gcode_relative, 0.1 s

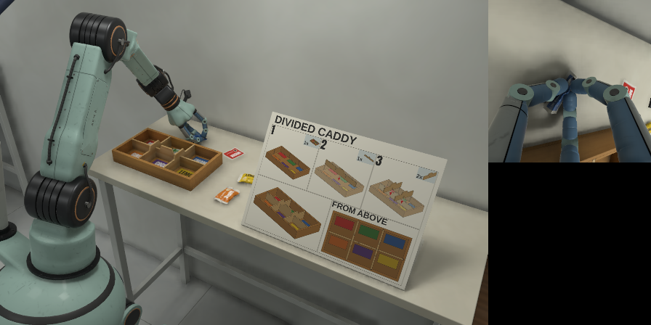R 527 85 868, 42 -35 -84, -23 -93 27, 6, tips 0 -11 145, 9 5 145, -9 6 145. Base. Camera -459 -827 1647, 67 50 -55, 60 -80 1

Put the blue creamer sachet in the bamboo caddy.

G91 G1 X-0.3 Y0.0 Z7.4 A0.0 B0.0 C0.0 S3.6
M100 (index) -1.0 -0.5 0.6
